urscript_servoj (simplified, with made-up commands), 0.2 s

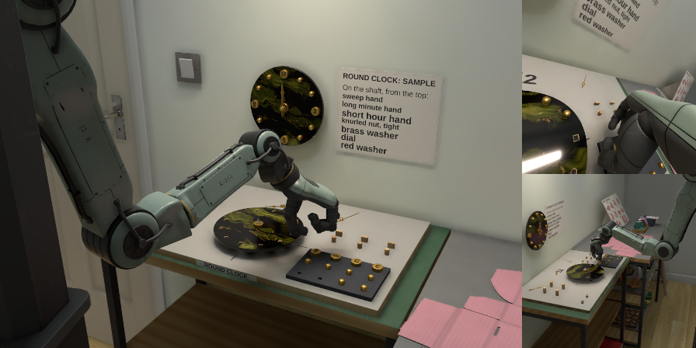R joints 29 9 97 -19 -74 32, 538 -310 912, 0 0 -100, 49 -87 0, 7, tips 22 37 128, 24 75 131, 8 52 89, -14 48 80. Torso joints 768. Base. Camera -572 -467 1517, 90 22 -38, 23 -97 -2
servoj([0.5100, 0.1484, 1.6937, -0.3328, -1.2871, 0.5563])
rq_move(239)
set_thumb([0.022, 0.037, 0.128])
set_index([0.024, 0.075, 0.131])
set_middle([0.008, 0.052, 0.089])
set_ring([-0.014, 0.048, 0.080])
set_torso([0.768])
set_base([0.000, 0.000, 0.0000])

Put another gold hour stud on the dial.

servoj([0.6176, 0.0927, 1.7602, -0.2775, -1.2686, 0.4496])
rq_move(238)
set_index([0.023, 0.075, 0.130])
set_middle([0.007, 0.052, 0.089])
set_base([0.000, 0.000, 0.0002])
